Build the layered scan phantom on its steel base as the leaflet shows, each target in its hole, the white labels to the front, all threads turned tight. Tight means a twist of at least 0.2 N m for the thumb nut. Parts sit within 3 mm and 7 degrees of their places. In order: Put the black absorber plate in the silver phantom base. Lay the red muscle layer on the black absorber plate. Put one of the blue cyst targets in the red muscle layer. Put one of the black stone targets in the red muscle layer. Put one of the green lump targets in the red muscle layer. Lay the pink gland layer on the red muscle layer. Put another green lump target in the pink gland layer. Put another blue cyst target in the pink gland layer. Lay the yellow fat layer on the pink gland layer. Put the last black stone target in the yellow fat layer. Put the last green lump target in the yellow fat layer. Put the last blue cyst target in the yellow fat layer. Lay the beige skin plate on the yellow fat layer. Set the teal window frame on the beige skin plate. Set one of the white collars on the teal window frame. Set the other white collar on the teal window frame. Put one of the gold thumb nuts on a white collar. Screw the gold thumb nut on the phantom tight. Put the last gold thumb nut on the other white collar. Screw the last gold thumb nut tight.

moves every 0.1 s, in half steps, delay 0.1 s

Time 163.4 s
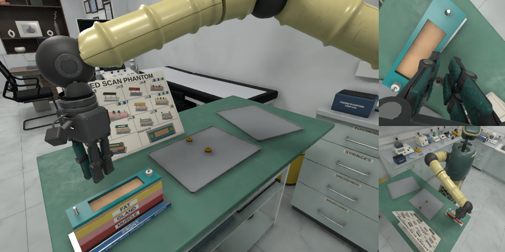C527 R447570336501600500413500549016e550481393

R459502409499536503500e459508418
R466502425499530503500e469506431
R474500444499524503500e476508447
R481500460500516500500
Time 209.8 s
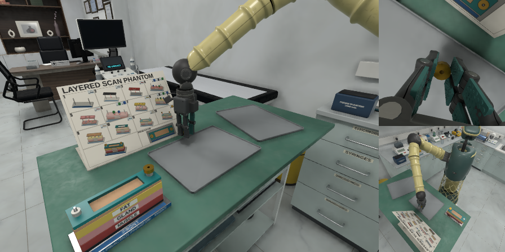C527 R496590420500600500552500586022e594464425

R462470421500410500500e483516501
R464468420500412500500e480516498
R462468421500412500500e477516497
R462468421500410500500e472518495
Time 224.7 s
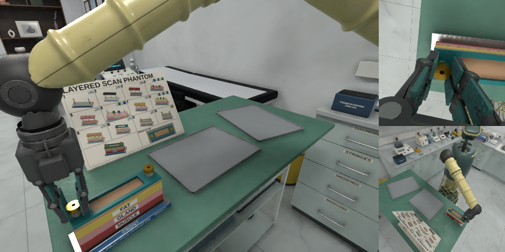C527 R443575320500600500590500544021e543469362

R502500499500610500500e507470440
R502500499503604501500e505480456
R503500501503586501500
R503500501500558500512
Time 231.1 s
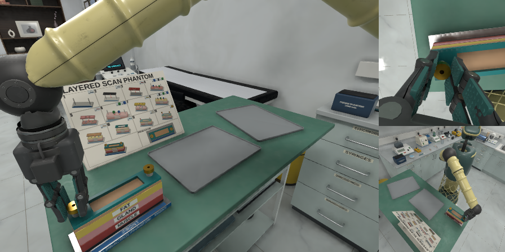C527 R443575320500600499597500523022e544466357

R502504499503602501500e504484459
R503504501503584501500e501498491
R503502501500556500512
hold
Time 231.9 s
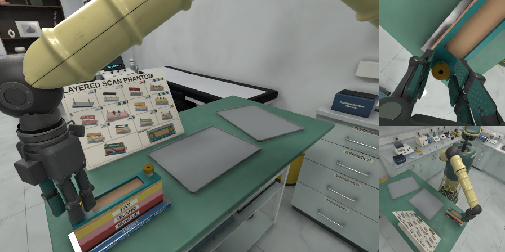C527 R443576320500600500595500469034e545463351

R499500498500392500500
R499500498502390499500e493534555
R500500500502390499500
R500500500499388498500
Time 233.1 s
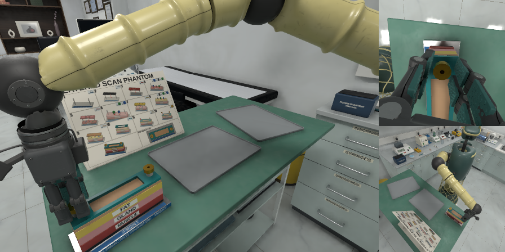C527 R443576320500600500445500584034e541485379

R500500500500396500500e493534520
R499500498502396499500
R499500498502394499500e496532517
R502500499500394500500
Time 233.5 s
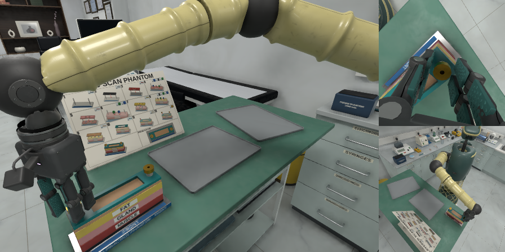C527 R443576320500600500402500520034e540492384

R500500500500394500500e500530520
R500500500500394500500
R500500500500394500500e497528512
R500500500502394499500e498526512
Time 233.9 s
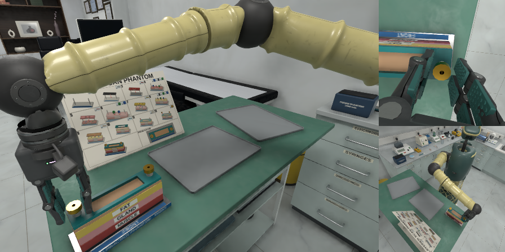C527 R443576320500600500417500444034e539498387

R500500500502396499500e498526510
R501500497500396500500
R501500497500396500500e497524508
R500500500502408499500
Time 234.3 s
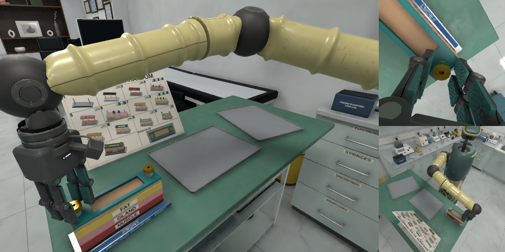C527 R443576320500600500482500402034e539503389

R500502500502428499478e497518503
R499500498500458500500
hold
R502498499500498500500
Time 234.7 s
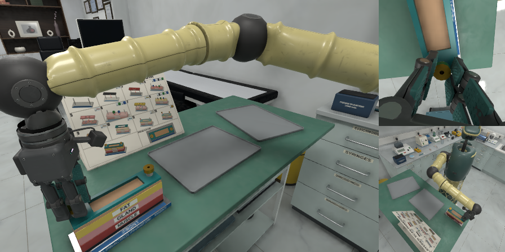C527 R443576320500600500526500403022e538507390

hold
hold
R502498499500528500500
R501498497500558500500
R501498497498584501500
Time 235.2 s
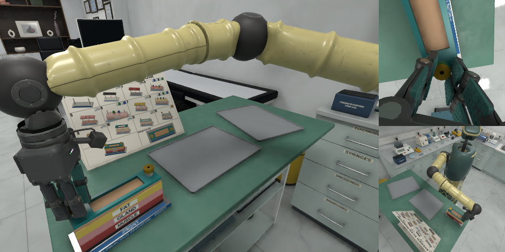C527 R443576320500600500513500401022e539506390

R502498499498598501500
R502498499498604501500
R502498499500606500500e504472490
R502498499500606500500
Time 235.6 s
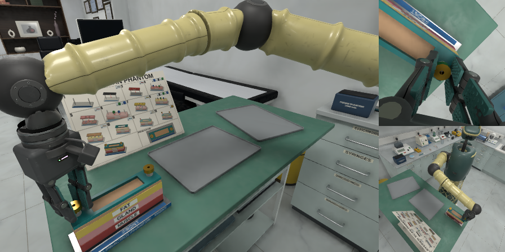C527 R443576320500600500443500418022e539499388

R502498499500606500500e503474488
R502500499500606500500
R502500499501606502500e505472485
R502500499501606502500
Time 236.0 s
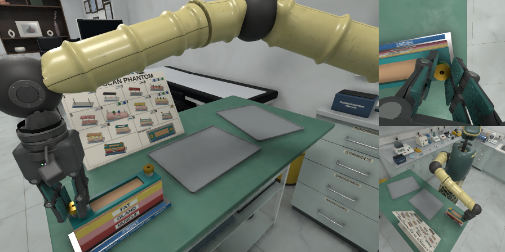C527 R443576320500600500402500483022e540494385

R502500499500606500500e506468482
R502500499500606500500
R502500499501606502500e504468479
R502500499501606502500
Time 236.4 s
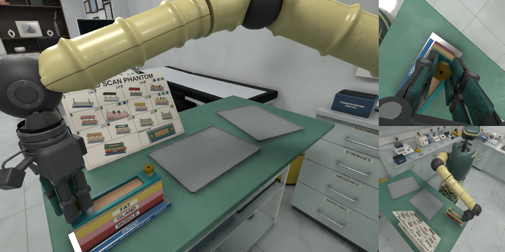C527 R443576320500600500419500558022e541487381

R502500499500608500500
R502500499500610500500e506464469
R502500499500612500500
R502500499501612502500e507464465
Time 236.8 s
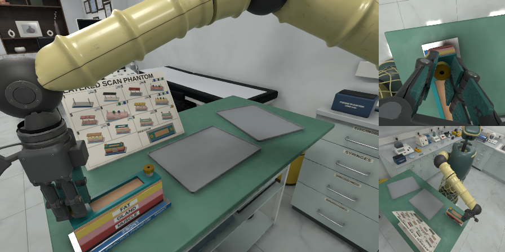C527 R443576320500600500487500599022e542480375

R502500499501610502500
R502500499500610500500
R502500499500610500500e507464454
R502500499501612502500
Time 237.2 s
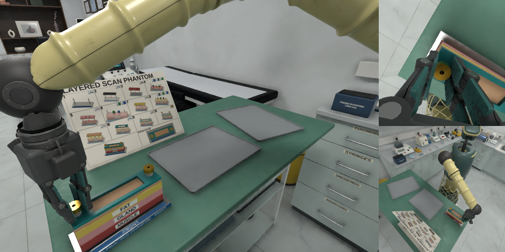C527 R443576320500600500564500577022e543472366

R502500499501612502500e507468449
R502500499500610500500
R503500501500610500500
R503500501501604502500e505480455
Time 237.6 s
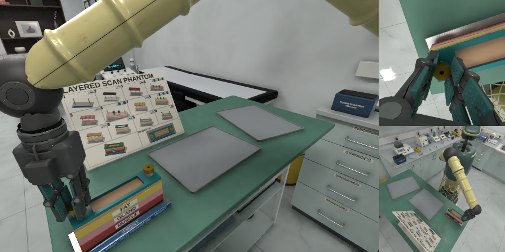C527 R443576320500600499600500504022e544466355

R502500499503586501500e501496491
R503500501500558500512
R503500501500526500500
R501498497500494500500e500504506
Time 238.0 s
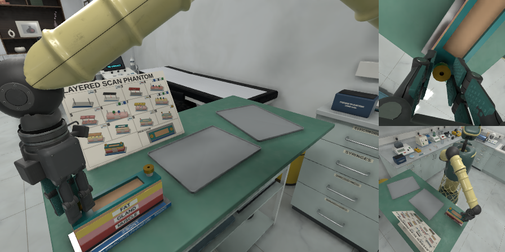C527 R443576320500600500587500451034e545463351

R500498496500462500500e498512525
R499500503500432500500
R499502503500408500500e495524550
R500500500500394500500
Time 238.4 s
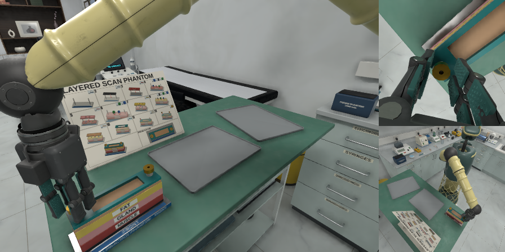C527 R443576320500600500599500485034e544465354

R502500499502390499500e492532553
R500500500502388499500
R500500500499390498500e492538549
R499500498499390498500
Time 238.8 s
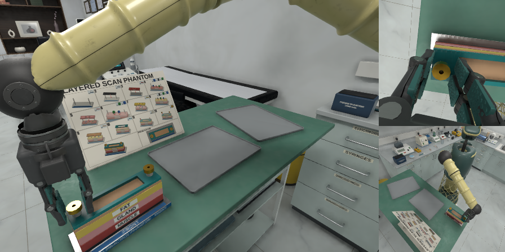C527 R443576320500600500578500562034e543472366

R500500500500390500500e494538542
R502500499500388500500
R500500500500388500500e495536535
R499500498502390499500e494540531
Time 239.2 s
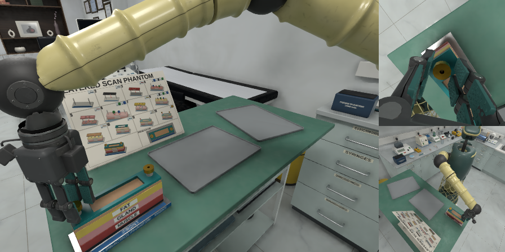C527 R443576320500600500506500600034e542479375

R500500500502390499500
R500500500500390500500e496534526
R502500499500392500500
R500500500502394499500e496534521
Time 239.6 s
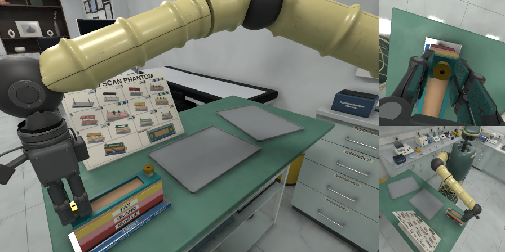C527 R443576320500600500431500572034e541487381

R500500500502394499500
R499502498499394498500e494534518
R499500498500394500500
R500500500500396500500e495530513
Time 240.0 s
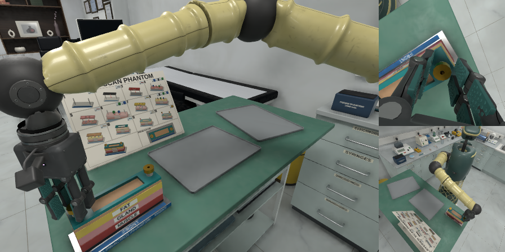C527 R443576320500600500400500501034e540494385

R502498499502394499500
R500500500502394499500e497530512
R500500500500396500500
R500502500500394500500e499528513
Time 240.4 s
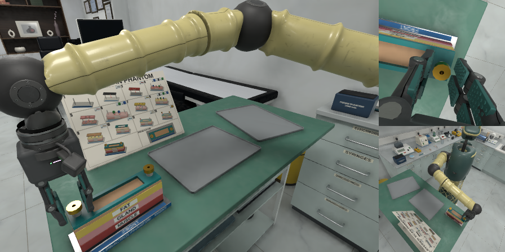C527 R443576320500600500429500430034e539500388

R502500499502394499500
R501500497502396499500e496524506
R499500498500408500500
R500502500499424498478
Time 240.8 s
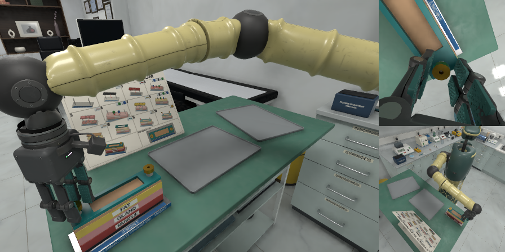C527 R443576320500600500498500400034e539505390

R500498500500454500500e499510503
hold
hold
hold
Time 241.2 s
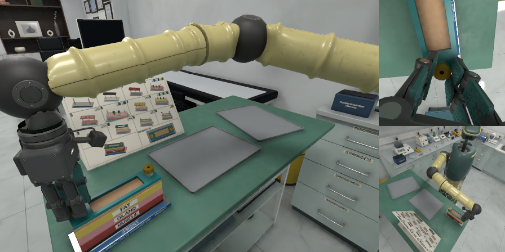C527 R443576320500600500526500404023e538507391

hold
hold
R502500499500526500500
R502500499500556500500e501490497
R502500499500582500500
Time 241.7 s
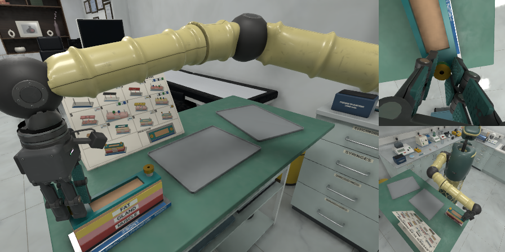C527 R443576320500600500513500401022e538507390

R502500499498598501500e501480493
R501500497498606501500e501482493
R502500499498608501500
R502500499498608501500e504476494
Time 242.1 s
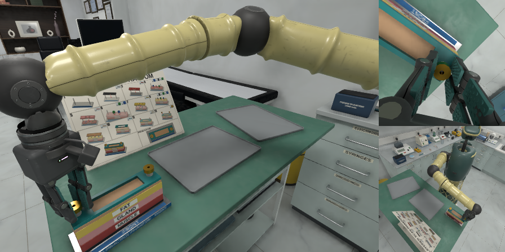C527 R443576320500600500444500417022e539503389

R502500499500606500500
R502500499500606500500e505476491
R502500499501608502500
R502500499501606502500e503472488
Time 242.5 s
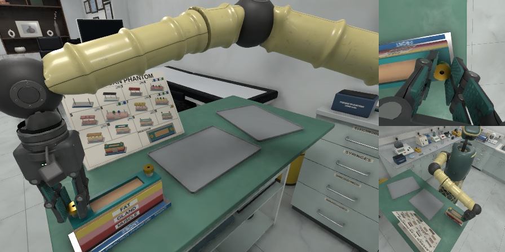C527 R443576320500600500402500482022e539497387

R502500499500606500500
R502500499500608500500e504470483
R502500499500608500500
R502500499500606500500e505470481
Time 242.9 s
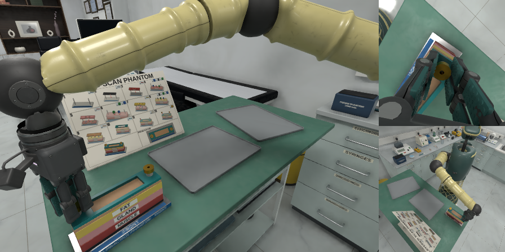C527 R443576320500600500419500558022e540491383

R502500499501606502500
R502500499501606502500e505468476
R502500499500608500500
R502500499500606500500e505466472
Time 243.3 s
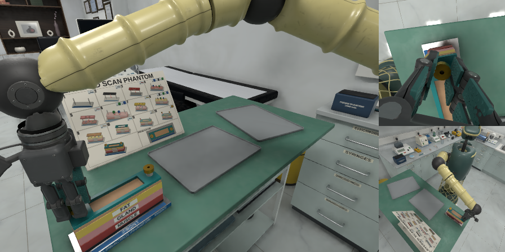C527 R443576320500600500484500599022e541484379

R502500499500606500500
R502502499500608500500e506466467
R502502499501608502500
R502502499501606502500e507464460
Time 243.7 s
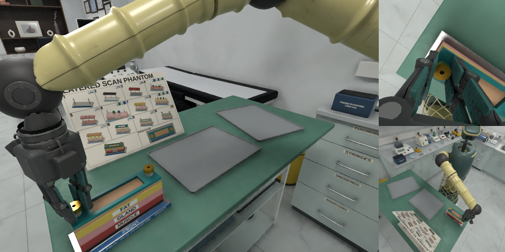C527 R443576320500600500560500580022e542477372

R502502499501602502500
R502502499500578500500
R502502499500552500500e504484479
R502502499500540500500
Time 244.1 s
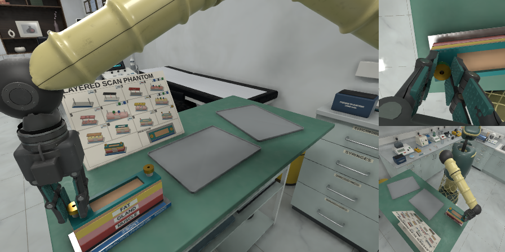C527 R443576320500600500596500529022e543470364

R502502499500538500500
R502502499500538500500
R502502499500536500500e503492486
R502502499500536500500
